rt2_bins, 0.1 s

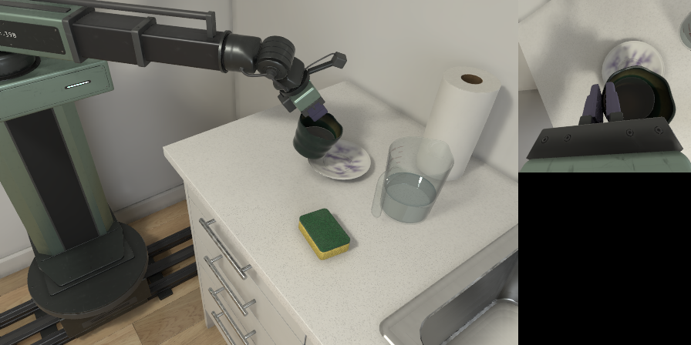R 578 550 127, 10 58 -81, 97 -25 -6, 9. Base. Camera 1183 -9 650, -63 42 -66, 55 83 0

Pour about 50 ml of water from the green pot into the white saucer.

0 129 135 125 121 136 127 238 128 128 128
